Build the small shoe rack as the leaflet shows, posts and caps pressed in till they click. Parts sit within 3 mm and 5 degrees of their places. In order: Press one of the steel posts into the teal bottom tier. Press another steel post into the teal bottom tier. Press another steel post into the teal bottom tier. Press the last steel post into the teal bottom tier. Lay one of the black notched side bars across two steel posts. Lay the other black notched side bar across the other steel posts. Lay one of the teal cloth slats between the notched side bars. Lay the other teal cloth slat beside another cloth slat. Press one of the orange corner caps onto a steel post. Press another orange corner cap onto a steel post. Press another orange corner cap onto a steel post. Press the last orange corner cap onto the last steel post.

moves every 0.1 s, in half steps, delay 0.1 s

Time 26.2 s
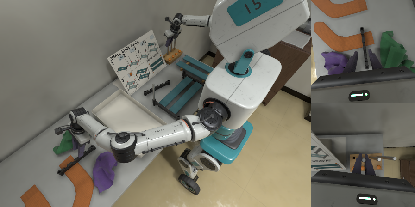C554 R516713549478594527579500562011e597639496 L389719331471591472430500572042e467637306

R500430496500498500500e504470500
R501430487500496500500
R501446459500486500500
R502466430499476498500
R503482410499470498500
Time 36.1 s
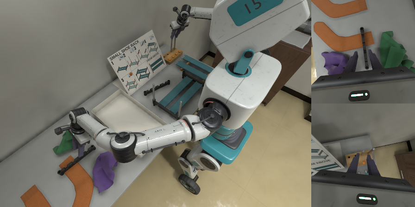C554 R528696551481591537588500547030e611631498 L389719331471591472430500572042e467637306

hold
hold
R493526509
R489550520
R486558523
R487552520
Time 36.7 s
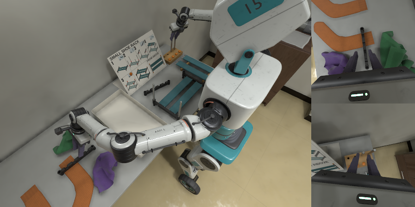C554 R527701553481591537588500547030e609634498 L389719331471591472430500572042e467637306

R490546517
R493536514501500502470
R493522509
hold
R498500501
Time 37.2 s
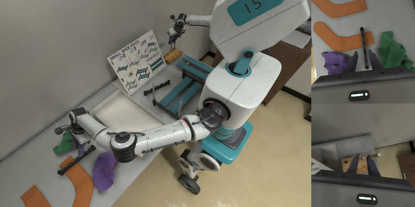C554 R524712557480591537588500547026e603640498 L389719331471591472430500572042e467637306

R500500500
hold
hold
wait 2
R500474500e504482499
R502446499e504470500
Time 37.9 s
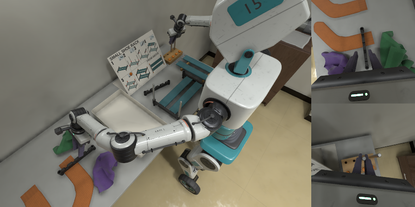C554 R524712557480591537588500547011e603640498 L389719331471591472430500572042e467637306

R503428497e506468500
R506428489500504500500e513468499
R521446466500516500500e529468501
R536466440500526500500e540470503
R545484426499532498500
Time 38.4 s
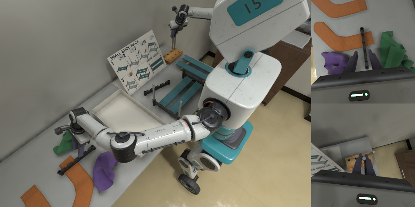C554 R527695552483590539592500540011e607631498 L389719331471591472430500572042e467637306

R550494420499536498500
R551498419497538499500
R551498417497538499500
R551498417497536499500
R551498417499536498500
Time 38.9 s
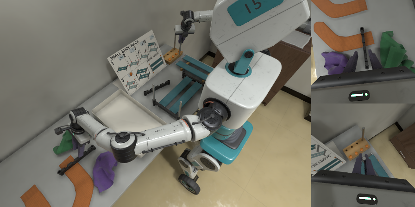C554 R541693530497590543600500507011e617627498 L389719331471591472430500572042e467637306

R550498415499538498500e506488498
R550496415497538499500e503484497
R549498413497538499500
R549498413497538499500
R549498413497538499500
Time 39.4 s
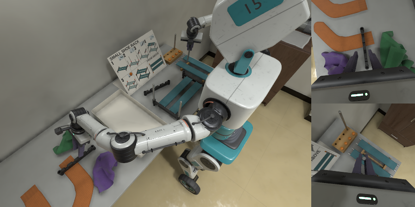C554 R555692506511590541596501472011e620624497 L389719331471591472430500572042e467637306

R549498413499538498500e490486497
R549496413499536498500e484472492
R548496411497536499500e487460488
R548498411497538499500e483456485
R548498411497538499500e482468488
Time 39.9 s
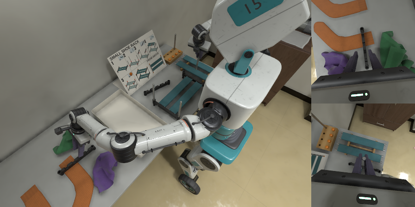C554 R568691483524590535581501441011e617618496 L389719331471591472430500572042e467637306

R548498411497538499500e484480492
R548498411497538499500
R547500412497536499500
R542504418498534501500
R530516440498526501500
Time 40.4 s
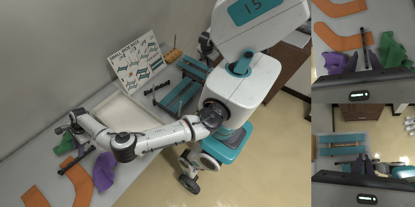C554 R582690459535590525556501417011e612612493 L389719331471591472430500572042e467637306

R516526465497514499500
R507522484497506499500
R500512496
R499506498
hold
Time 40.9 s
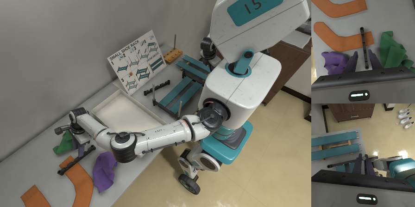C554 R585695453537591520548500412011e608612493 L389719331471591472430500572042e467637306

hold
hold
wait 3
R499512503e495498498
R497524503
R497526503
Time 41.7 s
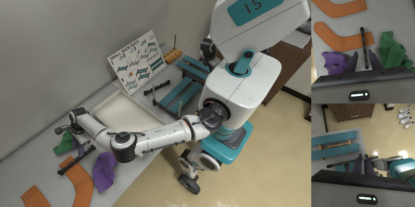C554 R585697453537591520548500412011e608612493 L389719331471591472430500572042e467637306

R498526501500500500500
R500526500
R500526500
R500526500
R500528500
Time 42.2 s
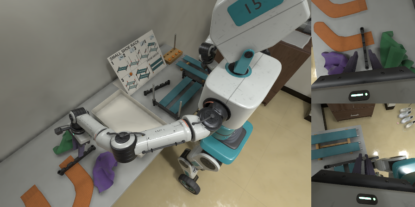C554 R584703453537591520548500412011e605616493 L389719331471591472430500572042e467637306

R500530500
R500530500
hold
hold
R500512500
R500498500499500503519
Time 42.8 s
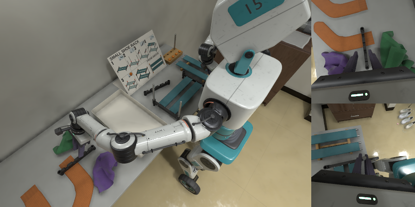C554 R584703453538590521548500412011e604616493 L389719330471591472430500572042e467637306

R500496500
hold
hold
hold
hold
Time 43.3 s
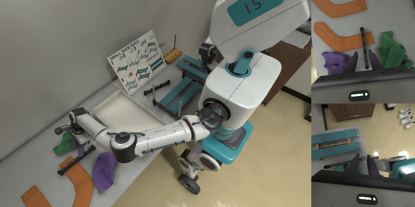C554 R585703453537590521548500412030e605616493 L389718331471591472430500572042e467637306

R497496499
R489476494
R475454486
R455444479500496500500
R438448475499490498500e449464469
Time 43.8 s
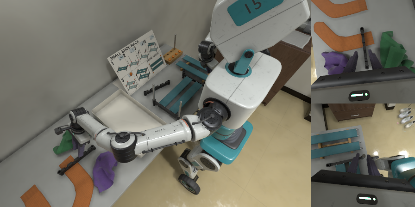C554 R582697452537591521548501412030e603613492 L389718331471591472430500572042e467637306

R434470492499482498500e450478473
R436490517500478500500
R440500554500472500500
R445502583500468500500
R451502597501470502500
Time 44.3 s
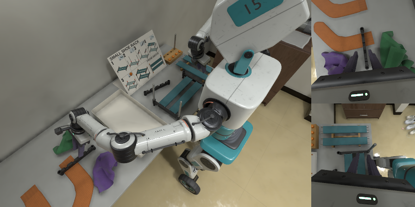C554 R564690454533590527563500423030e594610487 L389719331471591472430500572042e467637306

R455500602501470502500e533512517
R459500603501470502500e531508513
R459500603501470502500
R460502604503470501500
R460502604503470501500
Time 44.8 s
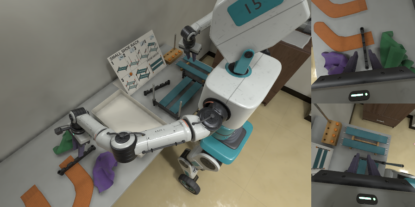C554 R552690482524591534583499444030e601614492 L389719331471591472430500572042e467637306

R462504604501470502500
R467504604500470500500
R469506605503470501500e516510507
R472506606503470501500e513510506
R474508606501470502500e511514506
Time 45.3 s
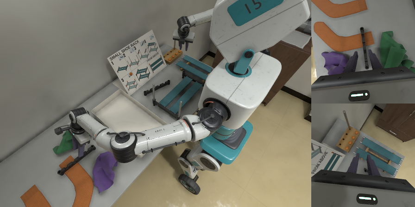C554 R542691510514591540595499469030e606618494 L389719331471591472430500572042e467637306

R478510606501472502500
R483510608503470501500
R485512607503470501500
R484512606501472502500
R485510601501472502500
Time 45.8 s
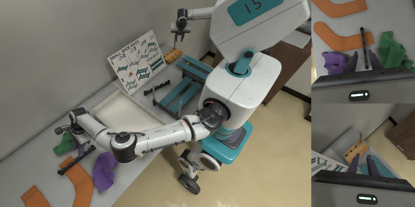C554 R536693540502591542600499496030e608623496 L389719331471591472430500572042e467637306

R488508582503476501500
R493508557503484501500
R495504530503492501500
hold
hold
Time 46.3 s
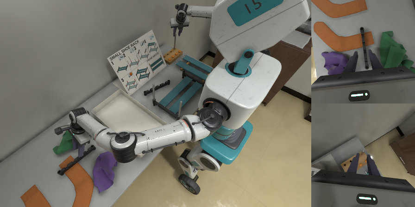C554 R534695558495591542599499514030e604628496 L389719331471591472430500572042e467637306

R500500500501500502500
hold
hold
hold
R498526512
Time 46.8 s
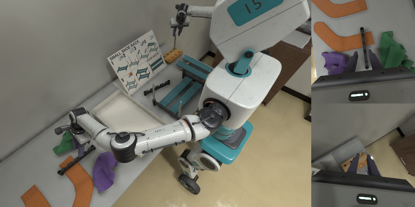C554 R533695559494590542599500514030e605628497 L389719331471591472430500572042e467637306

R498552522
R497560525
R494552524500500500500
R496544521
R498536516500500500470
